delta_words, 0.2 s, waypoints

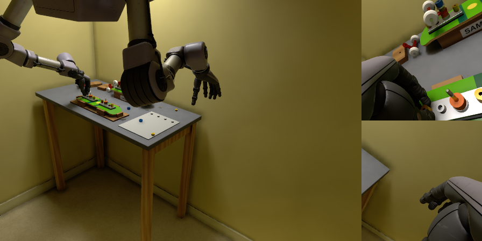R 113 342 950, 0 100 0, 57 0 82, 96, tips 15 -12 123, 26 105 124, 5 106 125, -16 106 122, -40 102 103. L -510 504 1342, -1 100 1, -29 1 -96, 5, tips 18 -37 125, 21 -59 126, 5 -55 125, -12 -43 55, -28 -40 51. Base. Camera 1348, 4 43 90, 100 -8 0

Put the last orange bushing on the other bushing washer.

R right 0 L right 0 tipaway 0 open 1t499500500i500499500m500499500r500500500l500501501 B500500500
